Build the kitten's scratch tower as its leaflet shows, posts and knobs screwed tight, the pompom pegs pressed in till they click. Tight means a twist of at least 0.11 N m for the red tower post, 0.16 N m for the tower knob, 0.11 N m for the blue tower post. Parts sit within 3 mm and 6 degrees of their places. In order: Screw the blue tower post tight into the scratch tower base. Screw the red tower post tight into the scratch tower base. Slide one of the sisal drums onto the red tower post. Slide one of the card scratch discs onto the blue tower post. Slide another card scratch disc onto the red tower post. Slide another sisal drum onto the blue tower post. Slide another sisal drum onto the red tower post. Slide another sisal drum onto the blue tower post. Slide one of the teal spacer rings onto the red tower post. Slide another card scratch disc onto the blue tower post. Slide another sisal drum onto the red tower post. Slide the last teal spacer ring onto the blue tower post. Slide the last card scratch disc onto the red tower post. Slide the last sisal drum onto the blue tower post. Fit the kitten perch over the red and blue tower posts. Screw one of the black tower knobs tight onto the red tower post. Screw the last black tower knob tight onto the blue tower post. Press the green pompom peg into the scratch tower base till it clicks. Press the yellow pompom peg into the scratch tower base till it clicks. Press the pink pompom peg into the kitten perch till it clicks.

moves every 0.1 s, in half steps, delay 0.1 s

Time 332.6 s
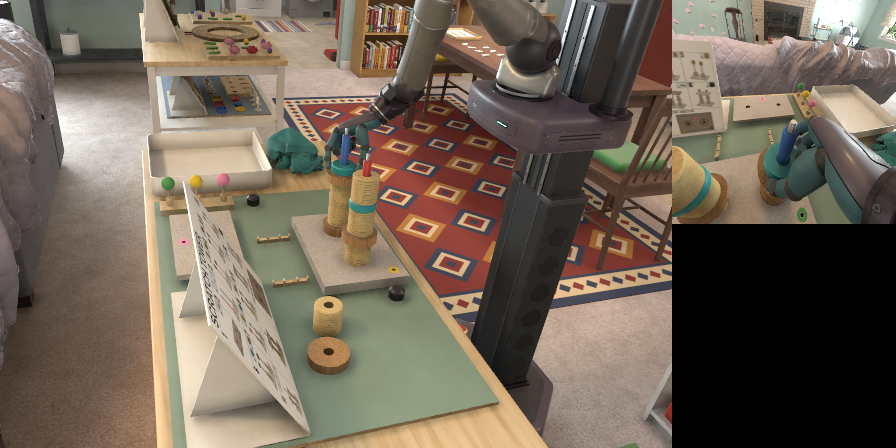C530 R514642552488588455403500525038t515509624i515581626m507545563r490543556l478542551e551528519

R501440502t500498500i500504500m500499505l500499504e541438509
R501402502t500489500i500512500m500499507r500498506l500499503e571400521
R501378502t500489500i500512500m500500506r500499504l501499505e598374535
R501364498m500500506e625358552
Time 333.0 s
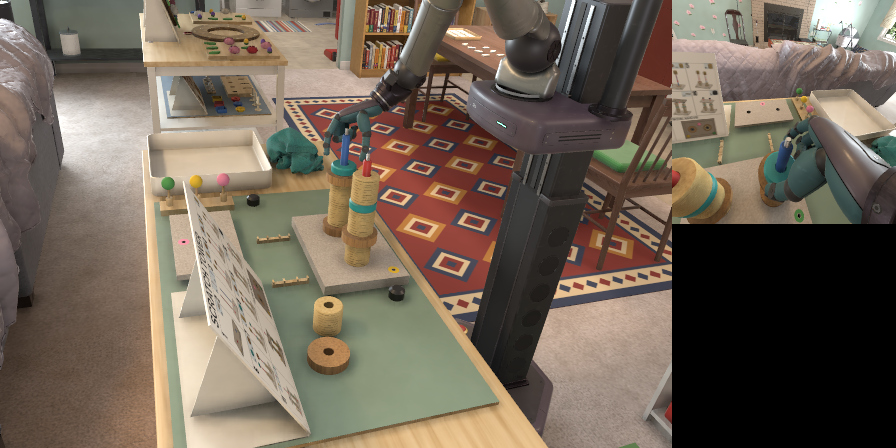C530 R514631551488588455403500525052t515501625i515592626m507543569r490541560l478540555e557519520

R501366490500498500500r500500502l501499504e640366566
R500392471500490500500r500500502l500500502e626396563
R498424444500480500500m500500501e597432549
R494464414500468500500r500500502l500500501e551472518
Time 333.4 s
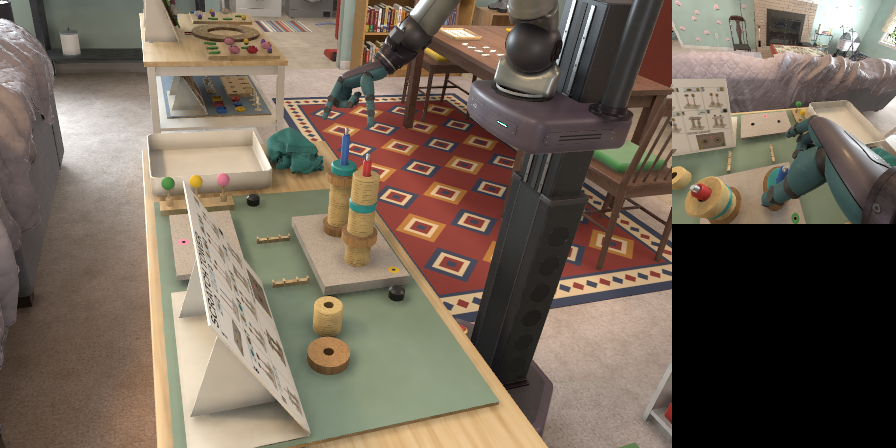C530 R514610548490588454403500522063t515494625i515599626m507543573r490541563l479539559e579497530

R493494388500458500500e518500488
R492514374500454500500r500500502e494518467
R492522367500452500500r500499501e484528459
R492522365498454499500r500499501e481530456
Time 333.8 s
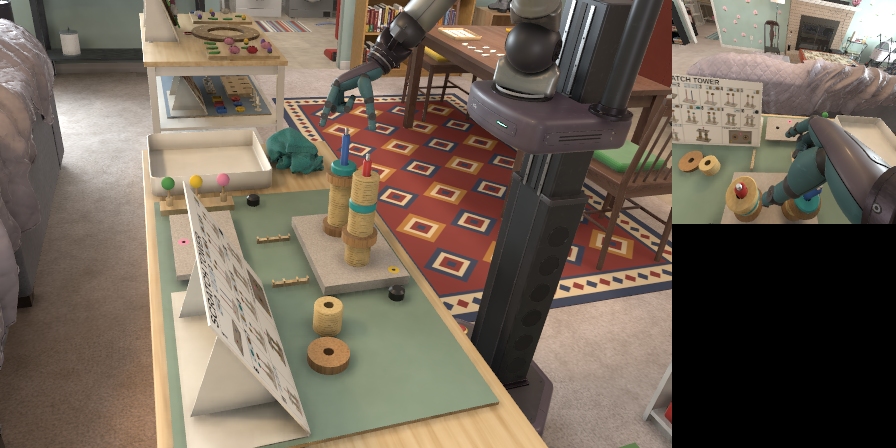C530 R513609529501589454400500499063t515494624i515599626m507543574r490541565l479539560e585494530

R493524364498452499500e481534456
R495522364498454499500e481536456
R494524366498454501500e479540455
R495522364498454501500e479542455
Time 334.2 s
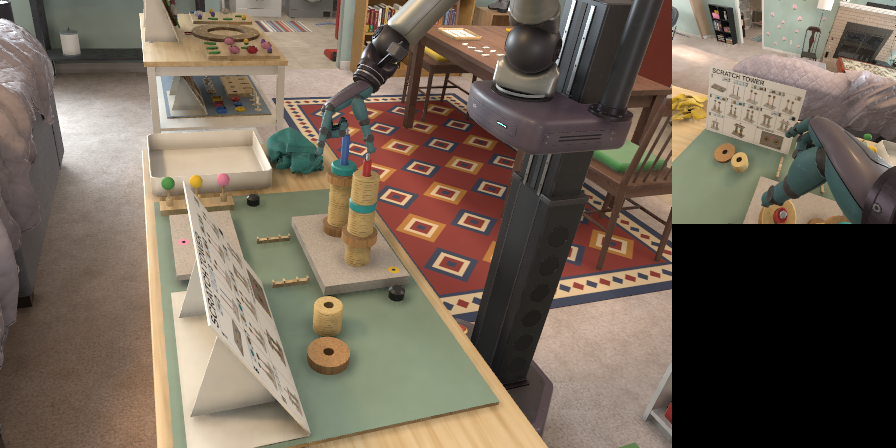C530 R512613506514588455404501471063t515494624i515599626m507543574r490540566l479539560e582500522

R493524364499452502500e477546455
R493522364500452500500e475550456
R492522365500454500500e473554455
R492522365498454499500e473558455
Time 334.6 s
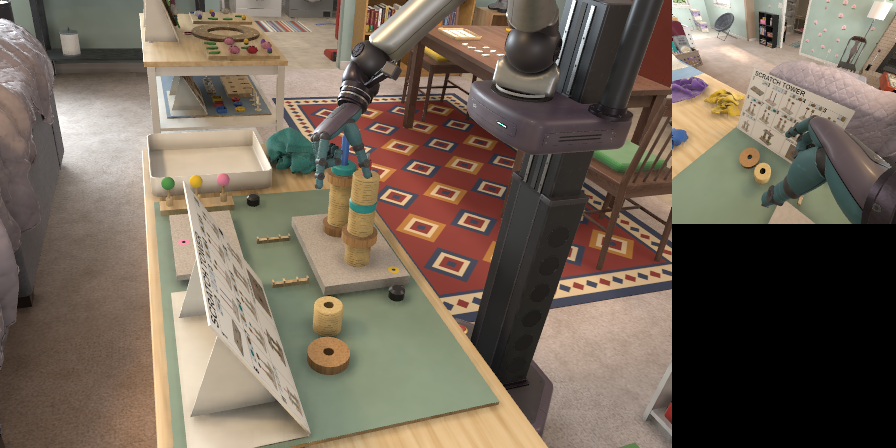C530 R511617482526588461416501445063t515494624i515599626m507543574r490540566l479539560e578507515

R494522366498454501500
R493524370498454501500
R495530381498456501500
R495554401498464499500
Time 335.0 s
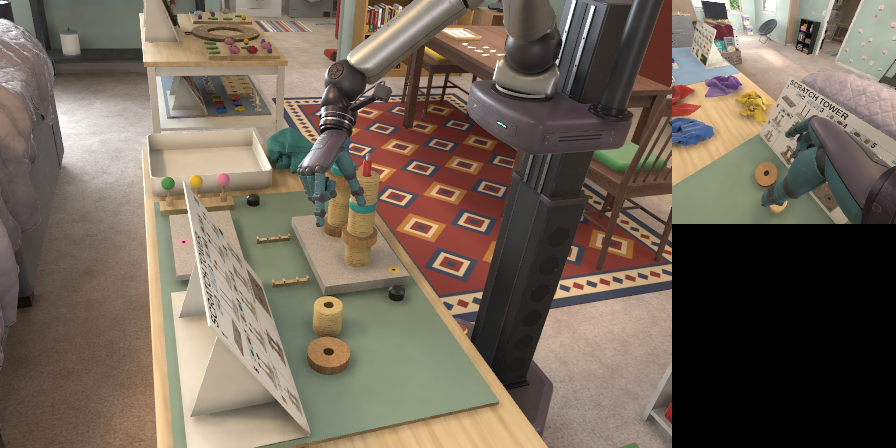C530 R510622459536588470435500424063t515494624i515599626m507543574r490540566l479539560e573518507

R497580425500476500500
R499608456500488500500
R499624479
R501634498
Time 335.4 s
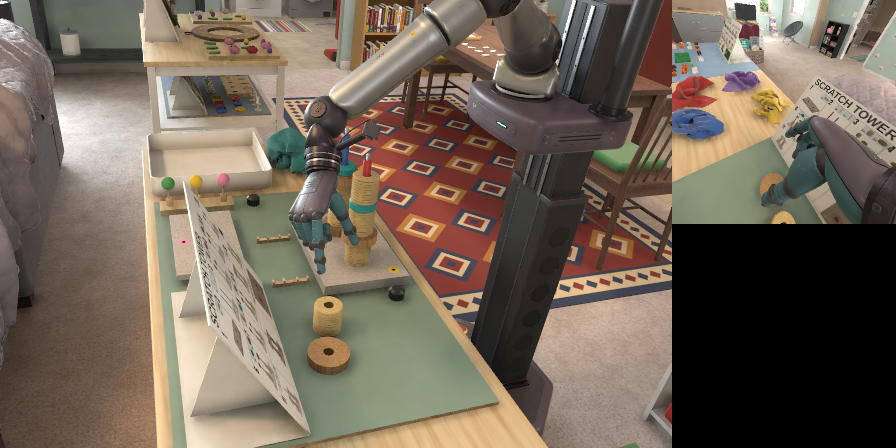C530 R509636446540588476447501415063t515494625i515599626m507543574r490540566l479539560e567533501

R499638504t500501500
R501638504e467606491
R501632504e471610494
R503612503
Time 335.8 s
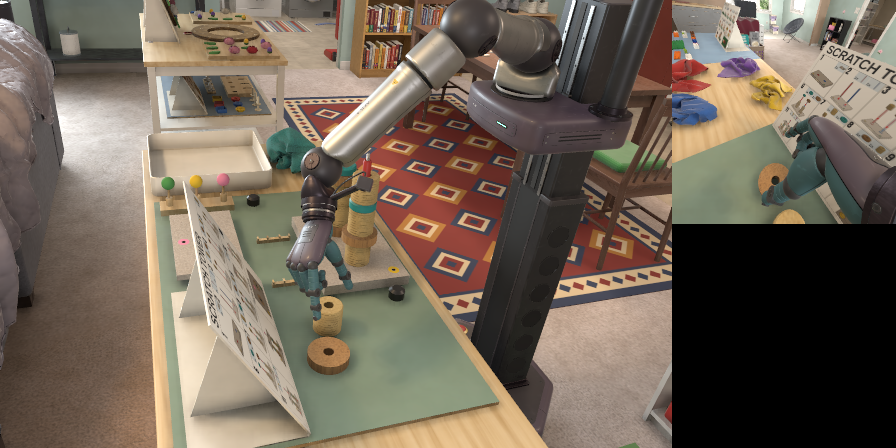C530 R509660446540588475447501415062t515495625i515599626m507543574r490540566l479539560e560549499

R501586504
R501550504
hold
hold
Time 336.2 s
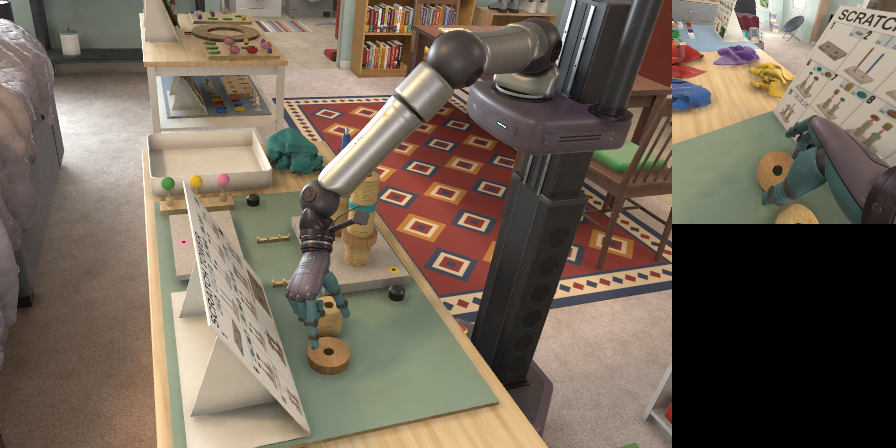C530 R509674446540588475446501416062t515495625i515599626m507543574r490540566l479539560e557563499

hold
R501518502
R501540504499500502500
R503560505
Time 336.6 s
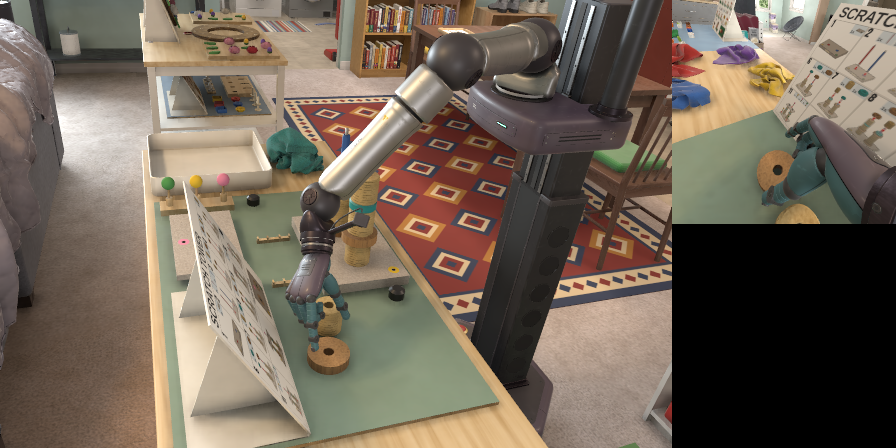C530 R509676446540588475446500416062t515495625i515599626m507543574r490540566l479539560e556564499

R502566507t500504500i500496500
R503560505
R501548504t500504500i500496500
R501528502t500504500i500497500
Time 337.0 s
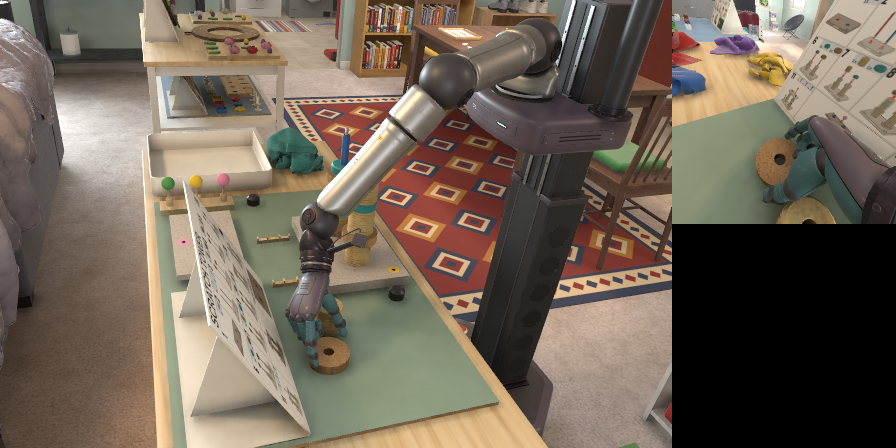C530 R509687447540588475446500416056t515498625i515595626m507543574r490540566l479539560e555574501

Rt500504500i500496500
R501502502t500504500
Rt500503500i500497500
Rt500502500i500498500
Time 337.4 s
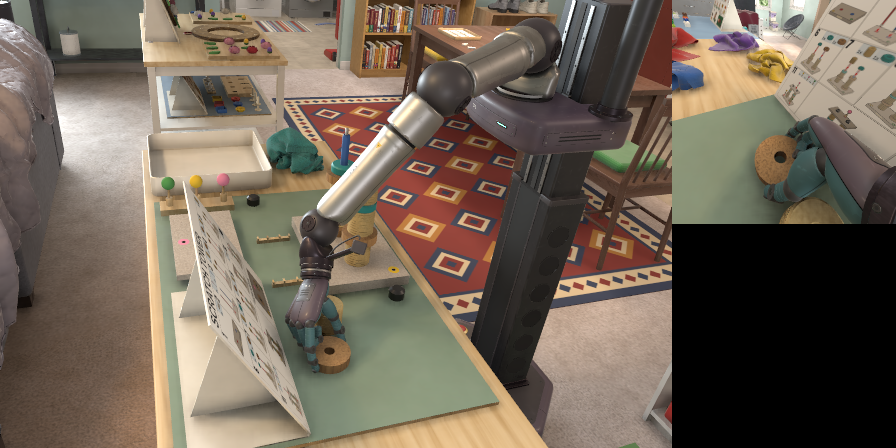C530 R509690447539588475446500416051t515502625i515592626m507543574r490540566l479539560e554577502

Rt500507501i500493501m500500498r500500498l500500498
Rt500512501i500488501m500500497r500500497
Rm500500497l501500497
Rt500512500i501488500m500500497r500500497
R501494502m500500497r500500497l501501498
R501474502m500500497l501500498
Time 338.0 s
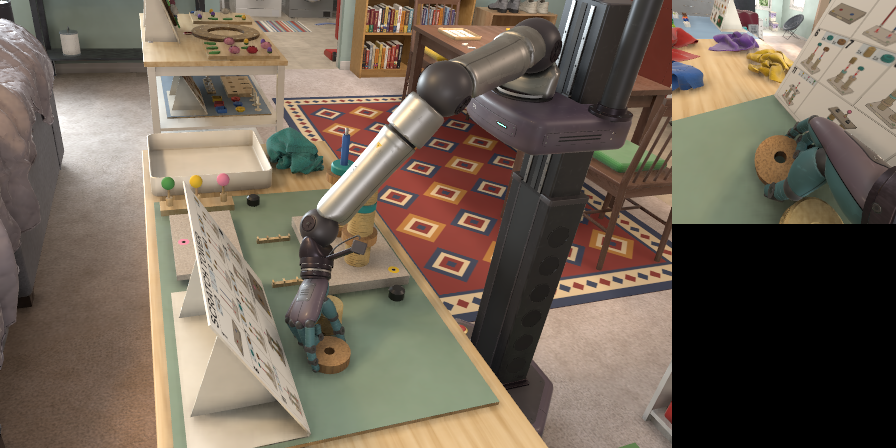C530 R509690447539588475446500416049t515503625i515591626m507543570r490540562l479539556e554577502

R501444502498498499500m500500497r500500497l500500498
R499410502
R501386502m500500497r500501497l500500498
R502370501
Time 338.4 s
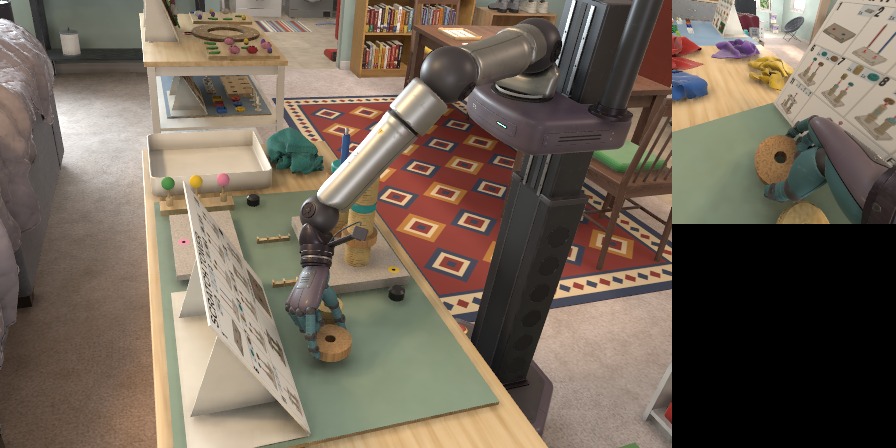C530 R509680447539588474447499415049t515503625i515591626m507543566r491540559l479540554e555570501

R503366503m500500497l500501498
R503368511m500501498r499501499
R504374522501502498500e532400502
R507394537501514498500e536406505
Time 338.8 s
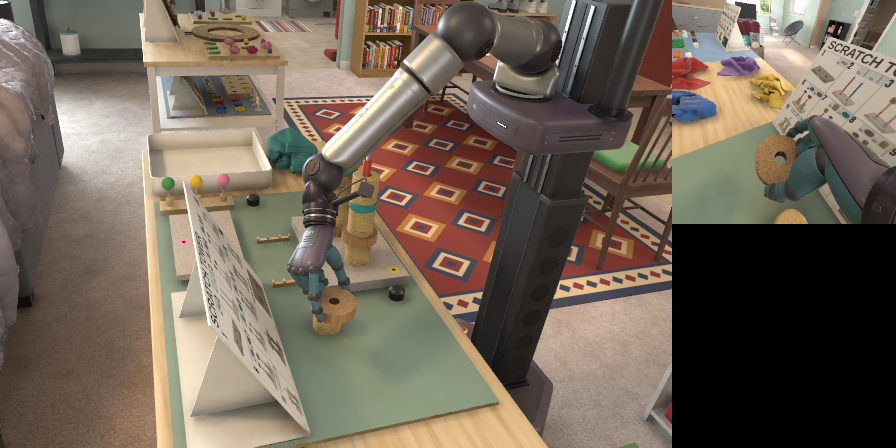C530 R509657447539588474447499415049t515503625i515591626m507544563r490541557l479540552e559551500

R512416547501526498500t501512500r500501499l500501499
R517436560500536500500
R518444571500542500500
R520448580500544500500
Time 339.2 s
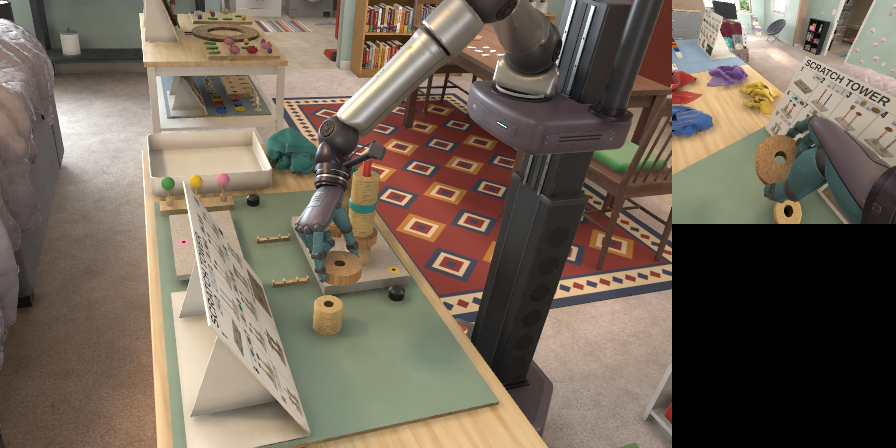C530 R511643455535588468434499425049t515503625i515591626m507544563r490542556l478541551e565535501

R519448584502546501500
R521448584502544501500e548428521
R521448582500544500500e550432522
R521448582501544498500e552436522
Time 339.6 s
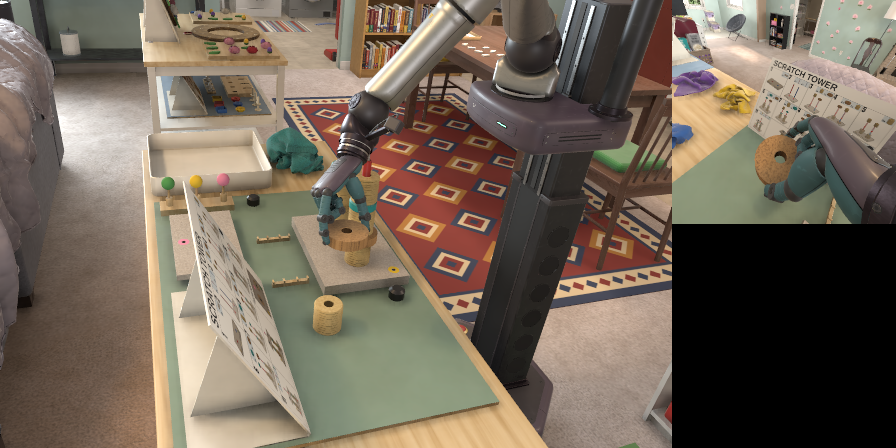C530 R514634468525588460416499445049t515503625i515591626m507544563r490542556l478541551e573521505

R521448584501546498500
R521448584501546498500
R523448585500546500500
R521448582500544500500
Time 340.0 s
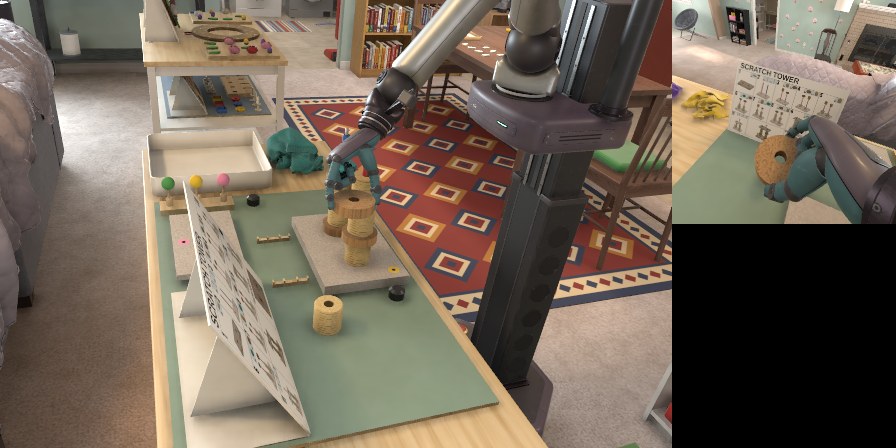C530 R517625482514588455405500470049t515503625i515591626m507544563r490542556l478541551e582510510

R523448583500544500500
R521448582500544500500e567452537
R522448580500544500500
R520448580502546501500
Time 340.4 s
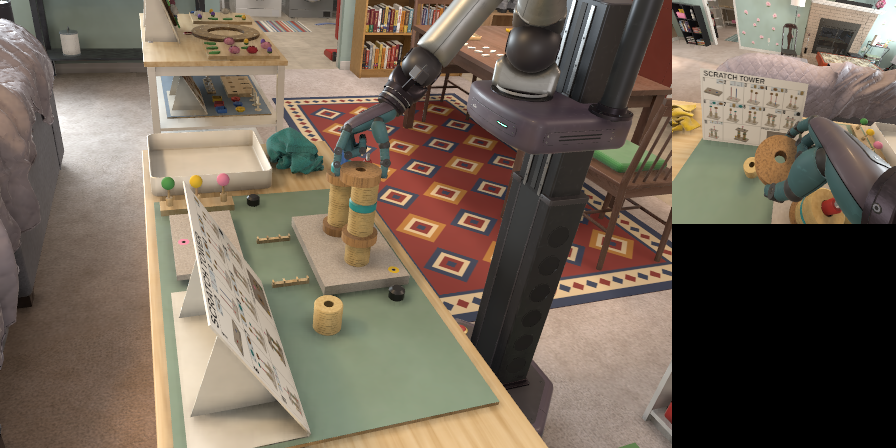C530 R520617496501588453400500496049t515503625i515591626m507544563r490542556l478541551e592500516

R520448580502546501500
R521448582500546500500
R522452580500544500500
R520472572500540500500
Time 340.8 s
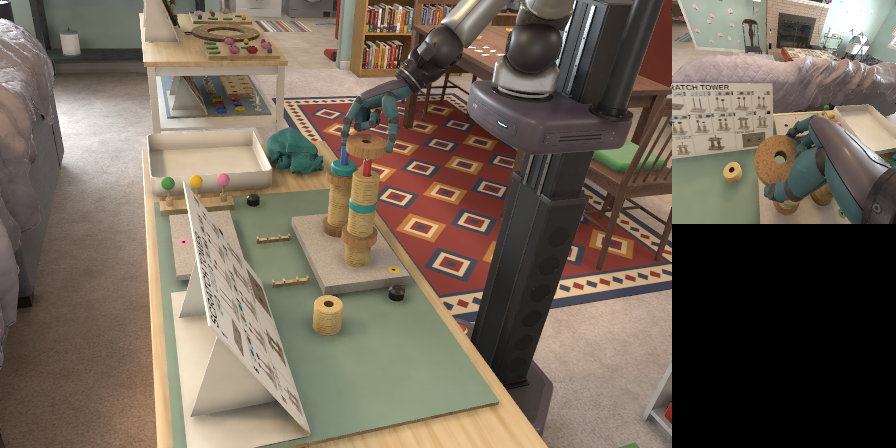C530 R523608510488588454403499523049t515503625i515591626m507544563r490542556l478541551e605493524

R516496558500532500500
R509524536500520500500
R504540518
R500536506
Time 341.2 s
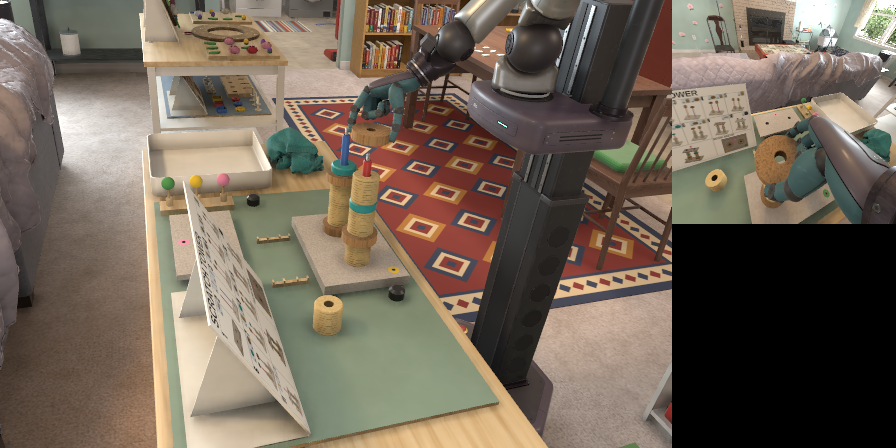C530 R525608519481588457408500540049t515503625i515591626m507544563r490542556l478541551e613492524

R499520504
hold
R501500504500500500500
hold
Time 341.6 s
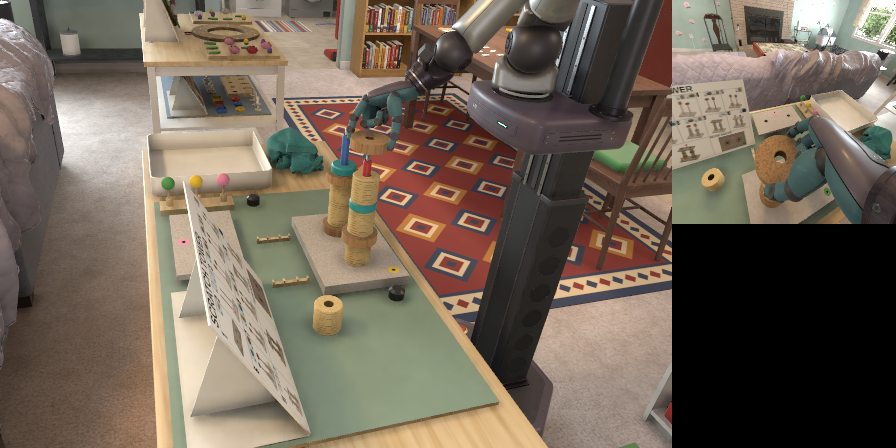C530 R525611519481588457409500541049t515503625i515591626m507544563r490542556l478541551e610496519

hold
hold
R501512502e498516477
R501524502e491526463
R503536503e482536452
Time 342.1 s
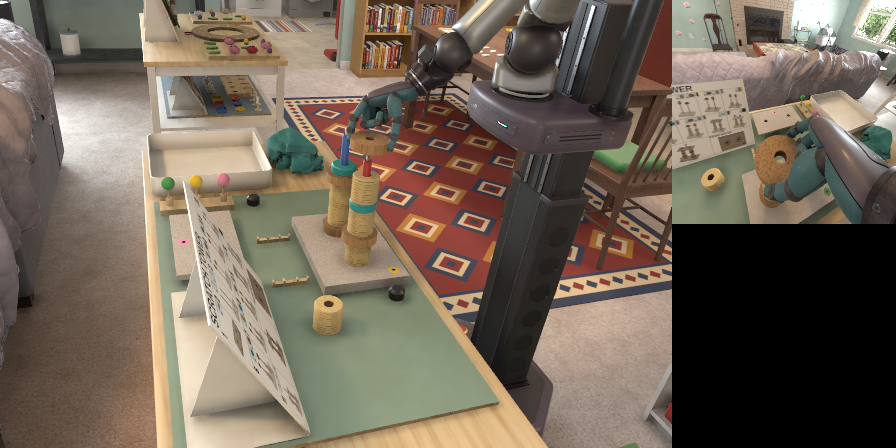C530 R525612519481588457409500541049t515503625i515591626m507544563r490542556l478541551e610496518

R501538502
R501538502
R501538504
R501536502
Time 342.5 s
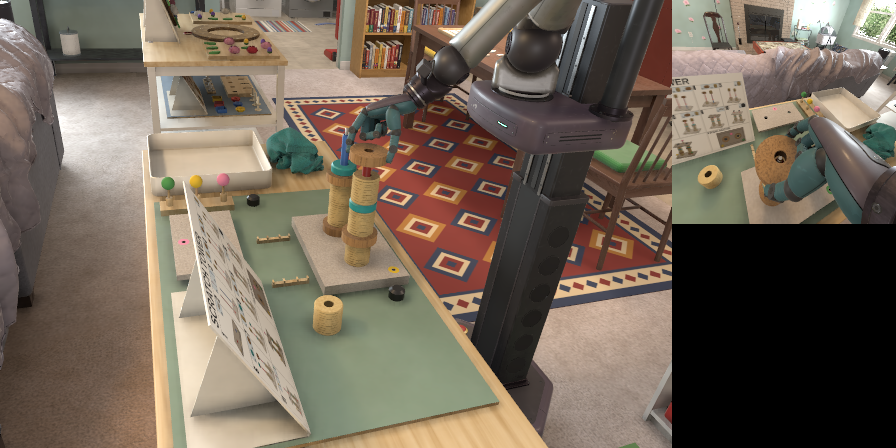C530 R525619519481588457409500541049t515503625i515591626m507544563r490542556l478541551e606502510

R501534502
R501532502
R501530502
R501520504
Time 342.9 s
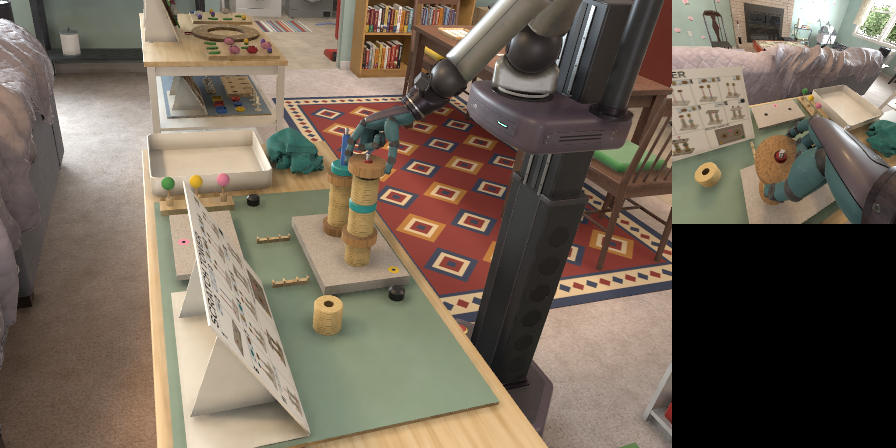C530 R525625519481588457409500541049t515503625i515591626m507544563r490542556l478541551e602509504

hold
hold
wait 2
Rt501506500i500494500
Rt501500500i500499500
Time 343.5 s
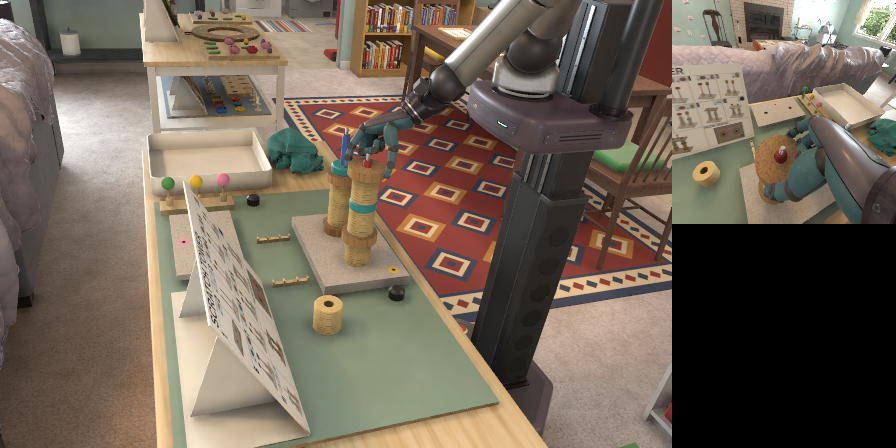C530 R525627519481588457409500541049t515503625i515591626m507544563r490542556l478541551e601511501

R501500502t500498500i500502500
R501494502t499496500i500504500
R501472502t499493500i500507500m500499503r500499502l500499501
R502442501t500504500i500496500m500499511r500498510l501498509
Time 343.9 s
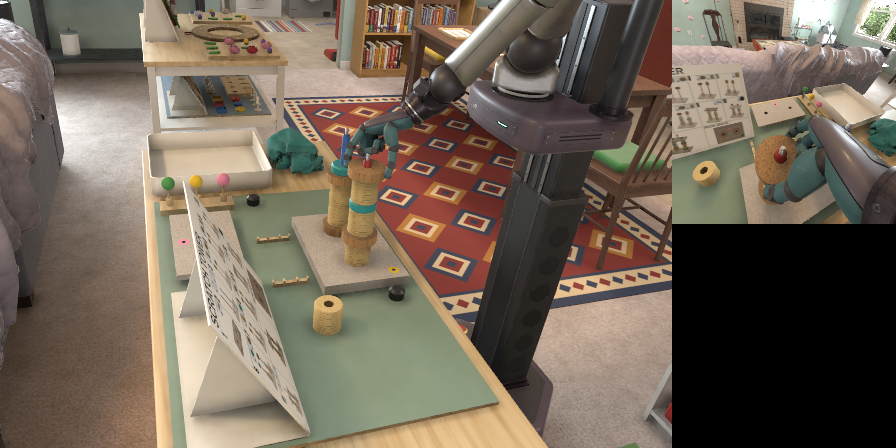C530 R525627519481588457409500541053t515501625i515593625m507544563r490542556l478541551e601511501

R500410494t500504500i500495500e560414584
R497398481t500504500i500495500
R484432450t500503500i500497500
R474482419t500503500i500496500l500500499
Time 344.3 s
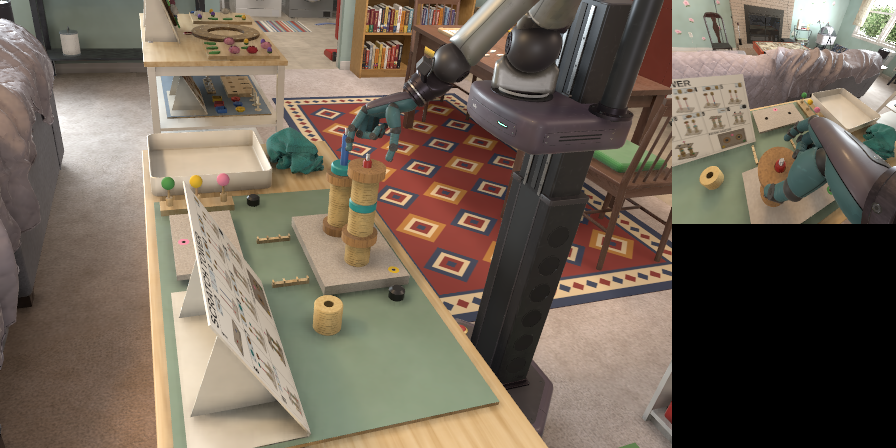C530 R525615518481588457409500541050t515502625i515591625m507543573r490540566l479539560e609499513

R466532396500498500500i500498500l500499500
R464556387t500503500i500496500l500500499
R465566389500498500500t500499500i499500500l500500501
R468566394500498500500t500500499i500501500
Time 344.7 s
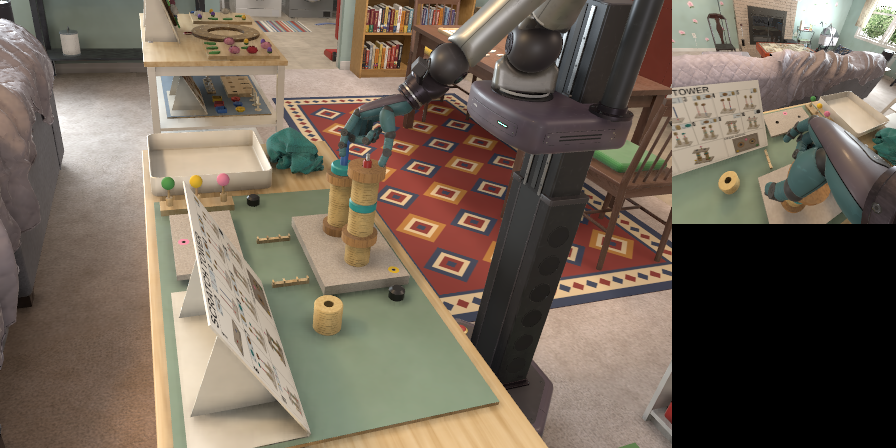C530 R520615502481588457408500540045t515505625i515588625m507543574r490540566l479539560e611503508

R468566394i500502500
R468568394t500501500
R469574399498498499500l500500499
R473582408
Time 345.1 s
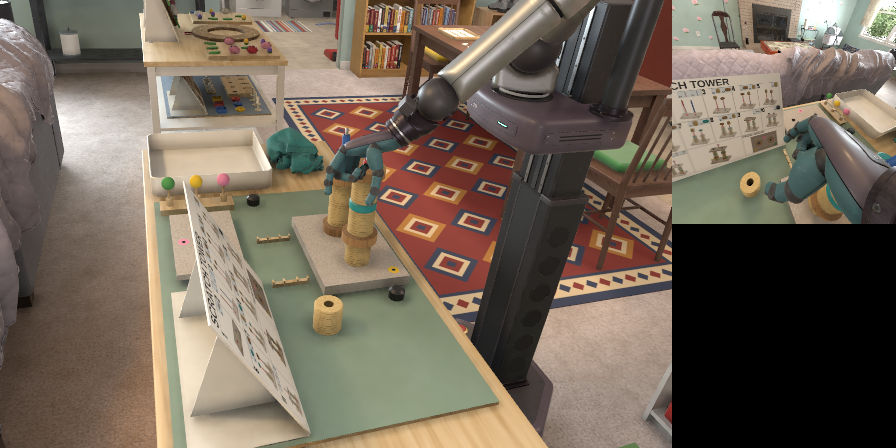C530 R514627483482588457408500539046t515505624i515588626m507543574r490540566l479539560e608517496

R481598431
R487614455
R495626480
R499626496e496630460
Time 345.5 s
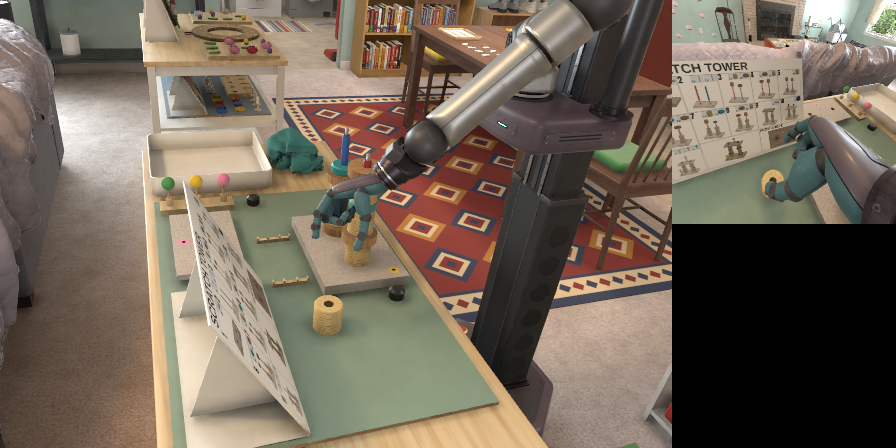C530 R510644469482588457408500539045t515506624i515588626m507543574r490540566l478539559e605535486

R501606502
R501580504
R501544502
hold
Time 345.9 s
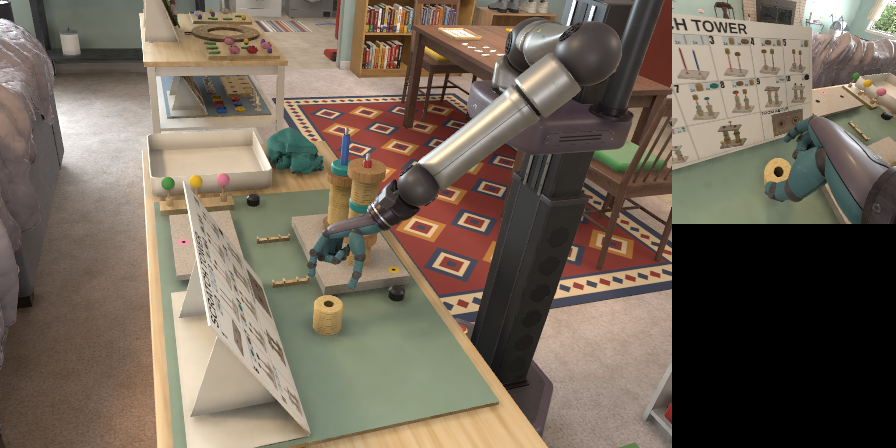C530 R509663468482588456408500539045t515506624i515588626m507543574r490540566l478539559e604554481

hold
hold
R501520504
R502542507502498501500
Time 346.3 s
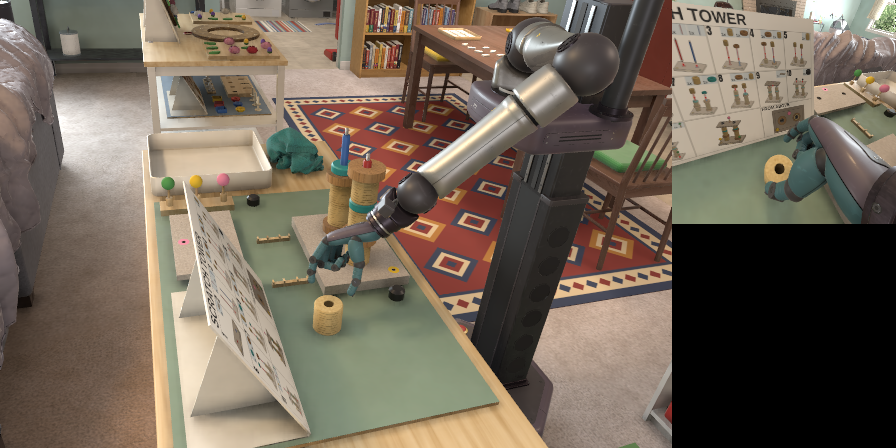C530 R509666468482588456408500539045t515506624i515588626m507543574r490540566l478539559e604556480

R502562507
R502564507t500504500i500496500
R501558502
R501548502i500495500
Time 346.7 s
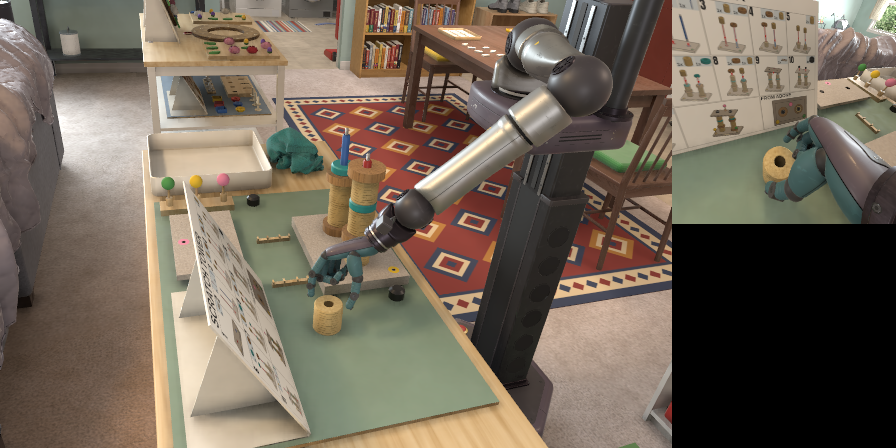C530 R509676469482589457407500538042t515507625i515586626m507543574r490540566l478539559e604565479

R501530502t500504500i500495500
Ri500495500
Rt500504500i500501500
Rt500503500i500502500
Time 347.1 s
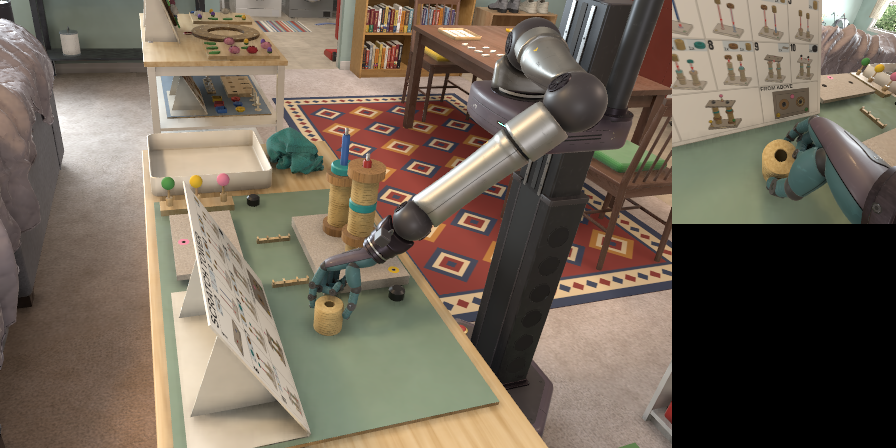C530 R510681469482589457407500538036t515512625i515582626m507543574r490540566l478539559e605572479

Rt500499500
Rt500503500i500494500
Rt500508499i500488499m500500497r500500497l501500498
Rt500512499i501485499
Rm500500497r500500497l501501497
R501492502t501514498i502486498m500500497r500500497
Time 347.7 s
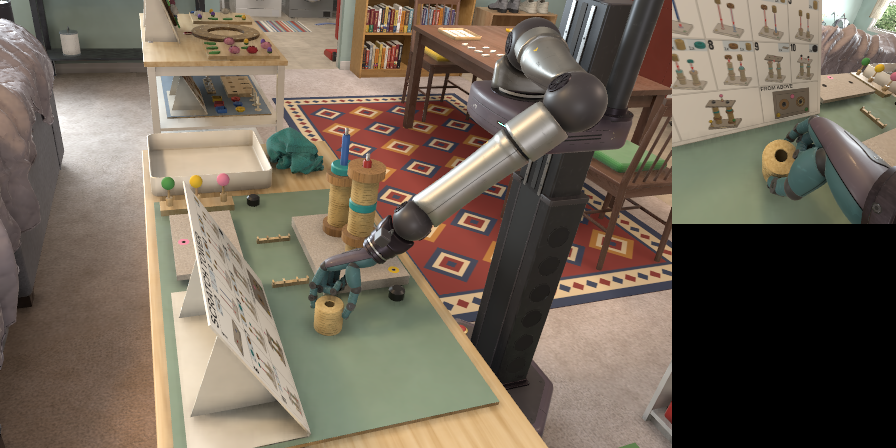C530 R510681469482589457407500538033t515513624i515580626m507543571r490540564l479539558e605572479

R501470502498500501500m500500497r500500497l500500498
R501442502m500500497r500500497l500500498
R499408502i501487498m500500497r500500497l500500498
R501386502
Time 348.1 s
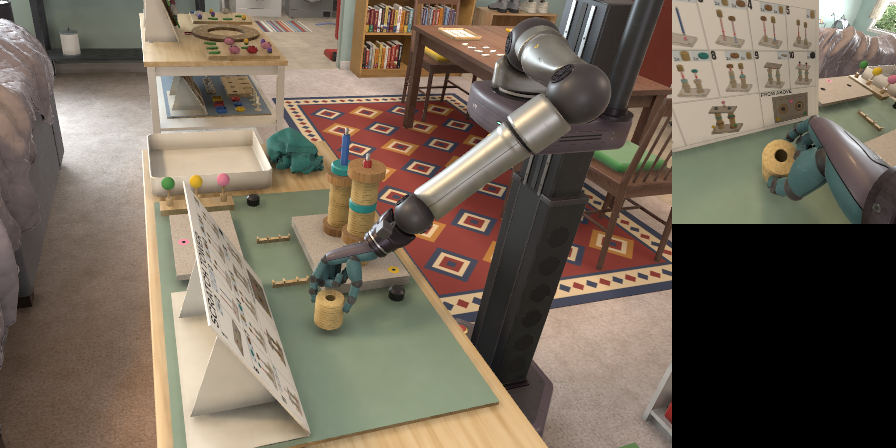C530 R510676469482588456407500538033t515513624i516579625m507543568r490540560l479540555e605568479

R499372502m500500497r500501497l500501498
R501368502
R501366502
R501366502m500501498r499501499l500501498
